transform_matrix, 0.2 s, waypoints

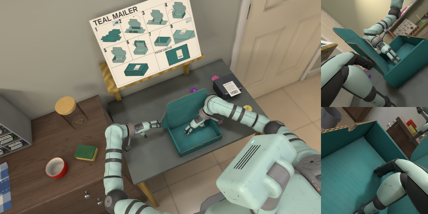R 534 -22 773, 1 3 -100, -1 100 3, 81, tips 12 -10 103, 18 87 105, 3 88 105. L 573 190 872, 3 -44 -90, -6 90 -44, 81, tips 13 11 103, 16 -89 104, 3 -90 106. Base. Camera 41 224 1876, 54 -10 -84, -35 -93 -12
right matrix: -1.000 -0.006 0.007 0.534 -0.006 1.000 0.030 -0.022 -0.007 0.030 -1.000 0.773; gripper: 0.081; thumb: 0.012 -0.010 0.103; index: 0.018 0.087 0.105; middle: 0.003 0.088 0.105
left matrix: -0.998 -0.063 0.030 0.573 -0.070 0.898 -0.435 0.190 0.000 -0.436 -0.900 0.872; gripper: 0.081; thumb: 0.013 0.011 0.103; index: 0.016 -0.089 0.104; middle: 0.003 -0.090 0.106
base: 0.000 0.000 0.000

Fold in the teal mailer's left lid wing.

right matrix: -1.000 -0.006 0.001 0.534 -0.006 1.000 0.018 -0.023 -0.001 0.018 -1.000 0.766; thumb: 0.013 -0.008 0.104; middle: 0.003 0.088 0.106
left matrix: -0.991 -0.115 0.062 0.556 -0.131 0.885 -0.448 0.185 -0.004 -0.452 -0.892 0.867; thumb: 0.013 0.010 0.104; index: 0.018 -0.090 0.104
